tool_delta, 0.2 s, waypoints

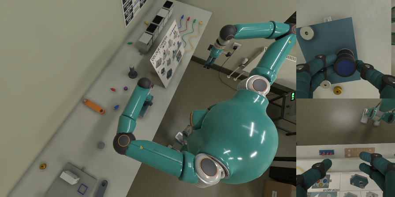R 405 728 563, 0 100 -1, -43 -1 -90, 49, tips 0 -34 145, 12 33 147, -12 32 147. L -8 849 334, 0 100 -1, 76 -1 -65, 30, tips 0 24 146, 12 -23 147, -12 -23 147. Base. Camera 969, 2 92 39, 100 -2 0

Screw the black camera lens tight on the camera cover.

R500500500500500500501t500500500i500500499m500500500 L501499500500500559485t500491497i500506498m500506498 B500500500
